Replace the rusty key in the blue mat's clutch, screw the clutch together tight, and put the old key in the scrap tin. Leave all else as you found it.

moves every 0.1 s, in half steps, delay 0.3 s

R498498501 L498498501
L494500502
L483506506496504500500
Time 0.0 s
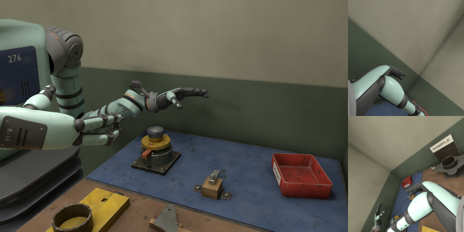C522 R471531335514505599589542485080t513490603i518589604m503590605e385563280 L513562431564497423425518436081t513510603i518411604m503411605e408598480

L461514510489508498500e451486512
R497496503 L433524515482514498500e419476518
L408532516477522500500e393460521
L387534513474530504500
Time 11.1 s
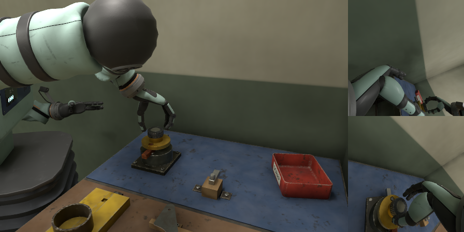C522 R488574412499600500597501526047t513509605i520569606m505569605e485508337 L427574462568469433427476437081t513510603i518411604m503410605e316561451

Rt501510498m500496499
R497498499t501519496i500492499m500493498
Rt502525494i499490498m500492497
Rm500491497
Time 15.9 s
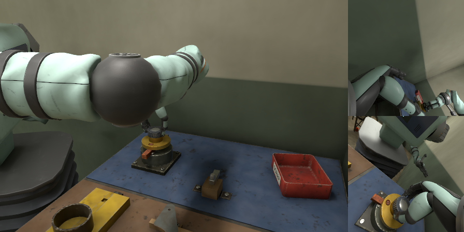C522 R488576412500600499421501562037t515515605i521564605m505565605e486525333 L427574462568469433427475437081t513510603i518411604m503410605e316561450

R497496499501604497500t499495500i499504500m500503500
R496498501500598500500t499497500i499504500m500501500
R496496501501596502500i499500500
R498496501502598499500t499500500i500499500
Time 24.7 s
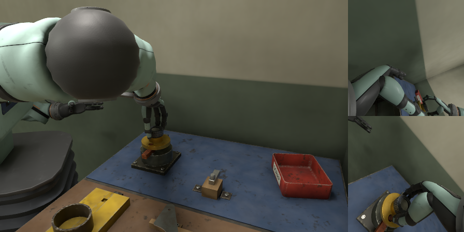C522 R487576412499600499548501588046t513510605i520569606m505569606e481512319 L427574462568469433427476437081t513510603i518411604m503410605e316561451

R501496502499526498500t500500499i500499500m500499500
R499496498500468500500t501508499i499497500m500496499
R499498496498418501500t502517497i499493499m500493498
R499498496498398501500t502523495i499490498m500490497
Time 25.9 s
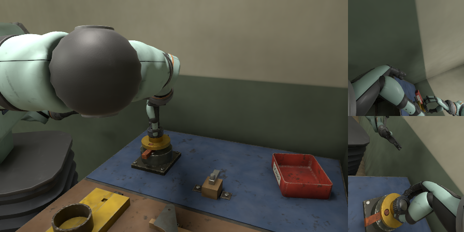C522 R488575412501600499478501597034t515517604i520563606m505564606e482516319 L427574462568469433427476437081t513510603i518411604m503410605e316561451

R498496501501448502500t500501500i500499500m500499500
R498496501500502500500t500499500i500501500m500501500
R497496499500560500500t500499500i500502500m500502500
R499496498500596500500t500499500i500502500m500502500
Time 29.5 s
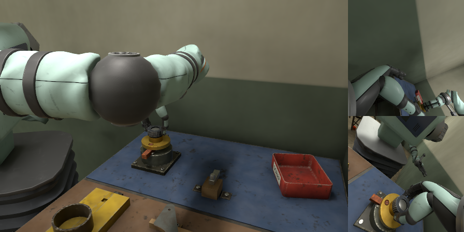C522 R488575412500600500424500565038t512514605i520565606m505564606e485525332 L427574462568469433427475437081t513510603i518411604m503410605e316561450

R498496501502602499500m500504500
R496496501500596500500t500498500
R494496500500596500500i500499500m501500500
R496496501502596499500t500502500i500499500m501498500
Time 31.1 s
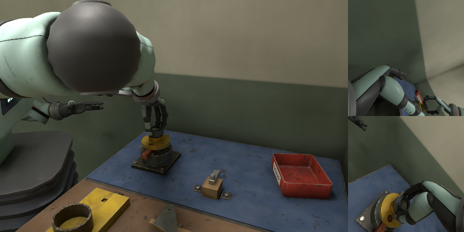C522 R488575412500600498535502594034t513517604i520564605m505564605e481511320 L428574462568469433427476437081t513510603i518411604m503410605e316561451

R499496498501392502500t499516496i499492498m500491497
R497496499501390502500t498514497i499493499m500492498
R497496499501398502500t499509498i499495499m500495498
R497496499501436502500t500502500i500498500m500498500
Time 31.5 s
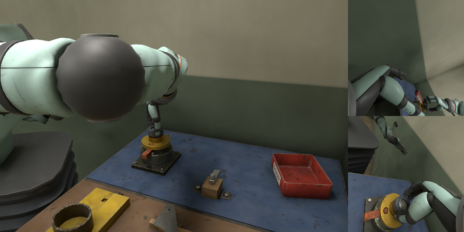C522 R488575412501600499464501593034t513516604i520564606m505563605e482518320 L427574462568469433427476437081t513510603i518411604m503410605e316561451

R498496501500484500500t501499500i501500500m500499500
R497496499500544500500t501499500i500501500m500501500
R497496497500590500500t500498500i500502500m500502500e484476435
R499498496500608500500t500498500i500503500m500503500
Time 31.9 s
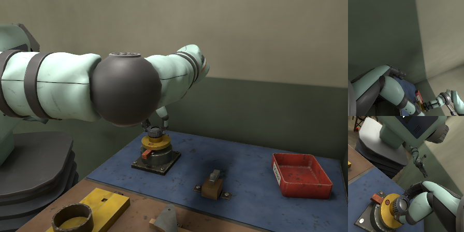C522 R488575412500600500418500558036t513515604i520565605m505564606e486525332 L428574462568469433427475437081t513510603i518411604m503410605e316561450

R499498498500608500500t500495500i500505500m500504500
R498498501500604500500t500496500
R496496501500598500500i499501500
R496496500502594499500
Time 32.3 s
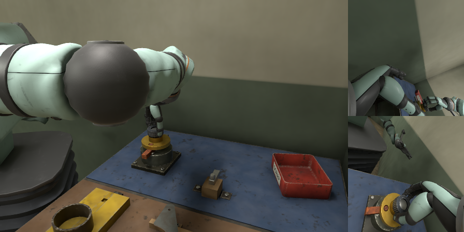C522 R488575411500600499470501595041t513513605i521567606m505567606e483520322 L427574462568469433427476437081t513510603i518411604m503410605e316561450

R496496501502596499500
R499494503502600499500t500506500i500495500m500494500
R501494502501606497500
R501496502501586497500i500495500
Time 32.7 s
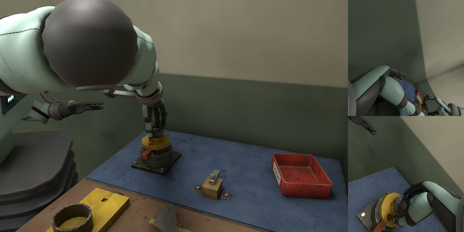C522 R488575411499600499542502591047t513510605i520569606m505569606e481509320 L427574462568469433427476437081t513510603i518411604m503410605e316561451

R498496501499546498500t500504500i500495500m501496500
R497496499499492498500t500507499m500496498
R499498498500434500500t502515497i499493498m500493497
R499498496498402501500t502522495i499491498m500490497
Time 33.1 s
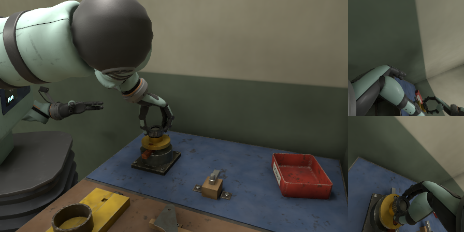C522 R488575412500600501589500546038t512514605i520565606m505564606e484508331 L427574462568469433427475437081t513510603i518411604m503410605e316561450

R499498496500396500500m500490497
R499498498501400502500t499521495i499489498m500488497
R500496500500404500500
R502496499502408499500t499519495e504540499
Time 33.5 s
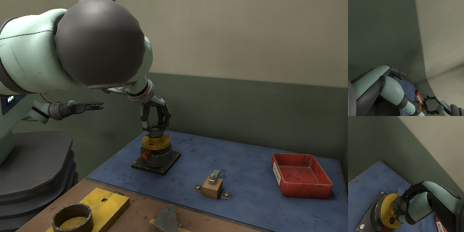C522 R488575412500600499556501583034t515517604i520563605m505564605e482510323 L427574462568469433427476437081t513510603i518411604m503410605e316561451

R502498499503402501500t499518495i499490498m500489497
R499498498501392502500t498517496i499491499m500490498
R500496500501388502500t498515497i499492499
R500496500501394502500t498511498i499493499m500492498
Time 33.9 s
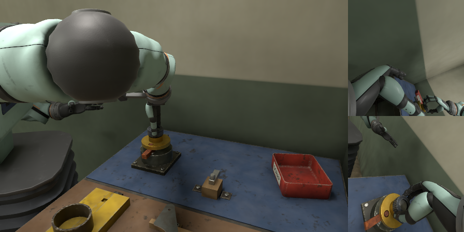C522 R488575412501600499487501599034t515517604i520563605m505563605e481513319 L427574462568469433427476437081t513510603i518411604m503410605e316561451

R498496501503428501500t500504499i500497499m500497499
Rt501500500i500500499m500500499
R499496498500532500500t500499500i500501500m500501500
R499496498498584501500t500499500i500502500m500502500
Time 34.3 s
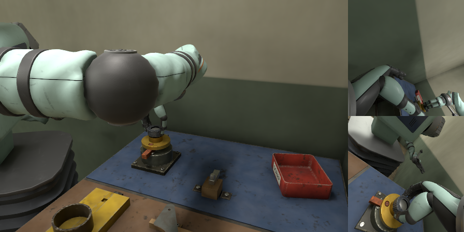C522 R488575412500600500421500562035t514516604i521563605m505564605e485523330 L428574462568469433427475437081t513510603i518411604m503410605e316561450

R499496498500606500500t500498500i500502500m500502500e483462432
R499498498500610500500t500495500i500504500m500504500
R497496499500604500500t499496500i499504500
R496496501502596499500i499503500
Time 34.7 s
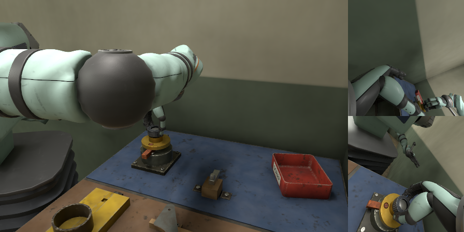C522 R488575412500600499447501585039t515514604i521566605m505566605e484523326 L427574462568469433427476437081t513510603i518411604m503410605e316561450

R494496502502592499500t499499500i499500500
R496496501500592500500t499500500
R500496500502598499500t499505500i500496500m500496500
R500496500502604499500i500495500m500495500
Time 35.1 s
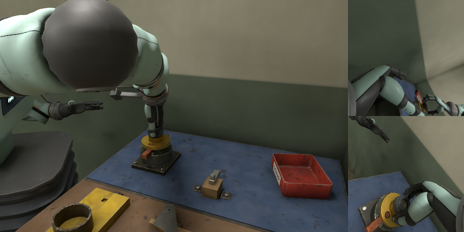C522 R488575412500600499520501598046t514510604i520570605m505569605e481510319 L427574462568469433427476437081t513510603i518411604m503410605e316561450

R501494502501596497500t499505500i500495500m500495500
R501494502499558496500t500504500i500495500m500495500
R498496501499524498500t500502500i500499500m500499500
Rt502511499i499497500m500496499
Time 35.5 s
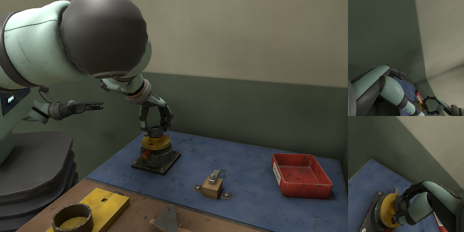C522 R488575412499600500581501559039t513514605i520566605m505566605e483508326 L428574462568469433427476437081t513510603i518411604m503410605e316561451

Rt503519496i499493499m500493498
Rt502515497i499494499m500494498
Rt502516497i499493499m500493498
R500496500500486500500t502518495i499491498m500492497
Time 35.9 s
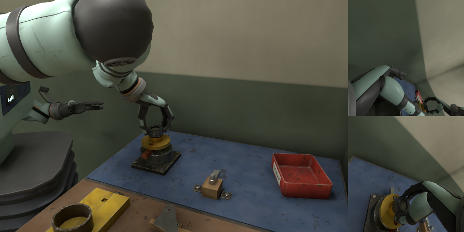C522 R488575412500600500590500543036t511515605i520564605m505564605e484506333 L427574462568469433427476437081t513510603i518411604m503410605e316561451

R500496500500444500500t503519495m500491497
R498498501500408500500t502521495i499489498m500490497
R497498499500398500500
R497498499500398500500m500490498
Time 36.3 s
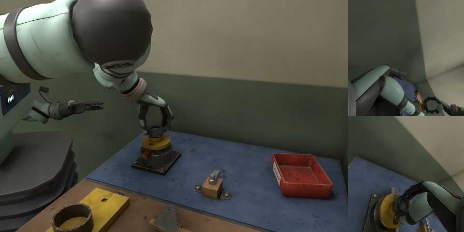C522 R488575412500600500586500552035t512516604i520563605m505563605e484506332 L427574462568469433427476437081t513510603i518411604m503410605e316561451

R497498499500402500500
R498498501500408500500t501519496m500490498e502532495
R498498501500404500500t501518496i499490498
R497498499501396502500t500517496m500492498
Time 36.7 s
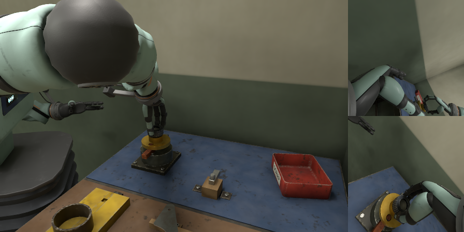C522 R488575412500600499527501596034t513516604i520564605m505563605e481509320 L428574462568469433427476437081t513510603i518411604m503410605e316561450

R497498499501390502500t500516497i500491499
R497498499501388502500t500514497i500492499m500493498
R496496500502416499500t500507499i500496499m500496499
R496496500500460500500t501500500i499500500m500499500
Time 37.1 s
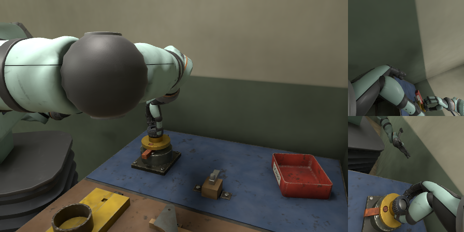C522 R488575412500600499454501589034t512516604i520564605m505563605e483518322 L427574462568469433427476437081t513510603i518411604m503410605e316561450

R497496497497516499500t500499500i499501500m500501500
R497498497499570498500t500499500i500502500m500502500
R499498496499602498500t501499500i500503500m500502500
R499498498500610500500t501497500i500504500m500503500e482448441
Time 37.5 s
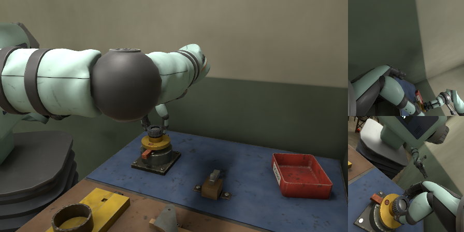C522 R488575412499600500419500558037t512514605i520564605m505563605e486524333 L428574462568469433427475437081t513510603i518411604m503410605e316561450

R500496500502606499500t500496500i500504500m500504500
R498496501502598499500
R494494500502592499500t500498500i501500500e492460496
R494496500500592500500i500499500m501500500e502502506
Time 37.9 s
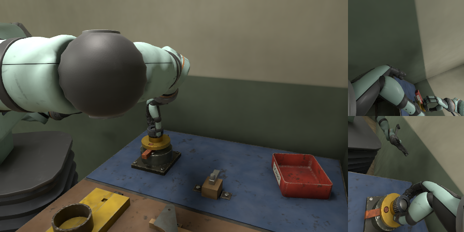C522 R488575411500600498479502598042t513512605i520568605m505567606e483517321 L427574462568469433427476437081t513510603i518411604m503410605e316561450

R498496501502596499500t500503500i500498500m500497500
R501496502502604499500t500505500i500495500m500495500
R501494502501604497500t500505500i500495500m500495500
R501494502501570497500t500505500i500495500m500495500
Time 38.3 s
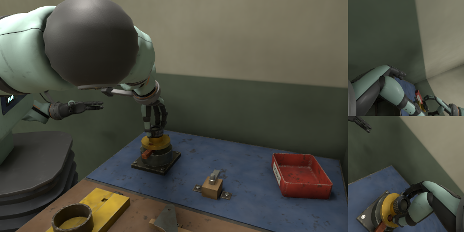C522 R487575411499600498548502588046t513510605i520569605m505569605e481509320 L427574462568469433427476437081t513510603i518411604m503410605e316561451

Rt500500499i500499500m500499500
R497498499497468499500t501508499i500497500m500497499
R497498499498418501500t502517497i499493499m500493498
R499498496501398502500t502522495i499490498m500490497
